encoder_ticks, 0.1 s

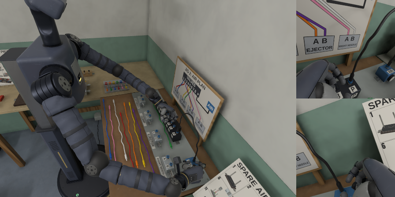R joints 23 34 5 53 96 -51 -17, 638 -417 111, 32 77 -55, 94 -32 11, 10, tips 18 29 106, 17 65 108, 7 44 74, -10 40 66, -22 40 59. L joints 50 8 -72 68 41 -27 71, 603 -156 118, -8 -72 -69, -99 12 -2, 10, tips 18 -29 106, 17 -65 108, 6 -43 74, -10 -40 66, -21 -39 60. Torso joints 786. Base. Camera 304 -762 843, 19 75 -63, 98 -21 4
2314,2437,2101,2653,3137,1466,1860,10,18,29,106,17,65,108,7,44,74,-10,40,66,-22,40,59,2621,2140,1230,2822,2509,1735,2850,10,18,-29,106,17,-65,108,6,-43,74,-10,-40,66,-21,-39,60,786,0,0,2048

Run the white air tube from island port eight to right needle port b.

2232,2483,2090,2794,3084,1494,1934,10,17,28,107,17,65,108,7,44,73,-10,40,66,-21,40,59,2585,2206,1255,2991,2381,1575,2927,10,18,-29,106,17,-65,108,6,-43,74,-10,-40,66,-21,-39,60,787,0,0,2048
